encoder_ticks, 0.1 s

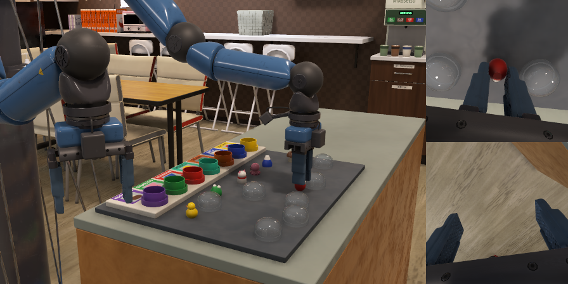R joints 5 16 99 0 -115 29, 515 -251 939, 0 0 -100, 56 83 0, 94. L joints 3 40 45 0 -84 -2, 653 241 853, 1 0 -100, -1 100 0, 23. Torso joints 737. Base. Camera 1062 -728 1226, -54 80 -27, 83 56 -1
2101,2227,3178,2049,736,2381,94,2077,2499,2557,2049,1092,2026,23,737,0,0,2048

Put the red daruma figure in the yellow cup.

2101,2226,3180,2048,735,2382,94,2094,2442,2711,2049,995,2009,21,737,0,0,2048
